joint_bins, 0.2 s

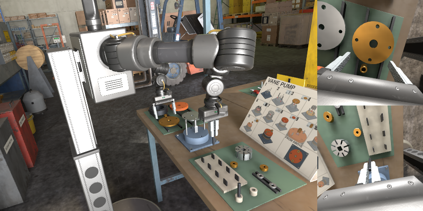R joints 94 60 -116 128 -71 -12 71, 374 -377 115, 0 0 -100, -99 10 0, 8. L joints 77 20 -109 115 -58 -20 82, 380 70 42, -3 -25 -97, -99 10 0, 110. Torso joints 838. Base. Camera -148 -1005 575, 39 85 -37, 89 -45 -11

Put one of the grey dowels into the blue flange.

128 100 130 133 127 128 161 0 130 128 129 130 127 129 130 255 125 128 128 128
